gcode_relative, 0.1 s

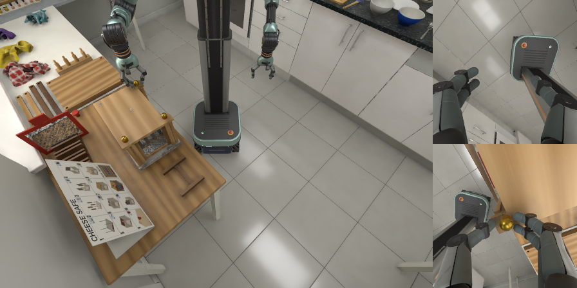R 384 -362 1041, 0 -1 -100, 32 -95 1, 29, tips 0 -24 145, 12 23 146, -12 23 146. L 115 289 829, 0 0 -100, 1 -100 0, 90, tips 0 54 145, 12 -53 147, -12 -53 147. Base. Camera 1136 29 1734, -51 -2 -86, 0 100 -2

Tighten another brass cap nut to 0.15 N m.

T1 G91 G1 X0.0 Y0.0 Z0.0 A-0.1 B-0.3 C11.8 S30.2
T2 G91 G1 X0.0 Y0.0 Z0.0 A0.0 B0.0 C0.0 S90.1
